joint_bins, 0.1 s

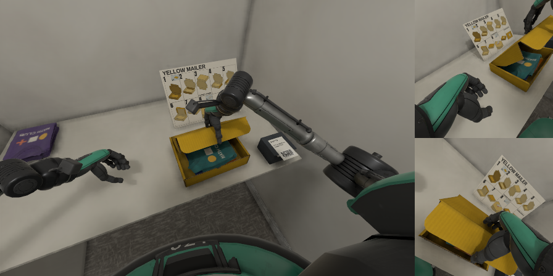R joints 38 37 -42 119 36 -94 41, 439 -112 227, -15 -3 -99, 97 18 -15, 81, tips 16 2 126, 21 99 126, 4 98 125, -12 96 122, -28 96 106. L joints -12 78 -11 129 64 -37 36, 367 205 177, -10 -37 -92, -97 23 1, 30, tips 15 -24 125, 21 -70 126, 4 -69 125, -12 -70 122, -27 -73 109. Torso joints 372. Base. Head -11 49. Camera 86 -15 627, 63 -13 -76, -20 -98 0

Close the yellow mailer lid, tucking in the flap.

128 128 128 128 128 128 128 208 128 129 128 128 126 128 128 126 128 128 127 128 128 126 129 128 128 128 128 128 128 128 80 128 128 128 128 128 128 128 128 128 128 128 128 128 128 128 128 128 128 128 128 128
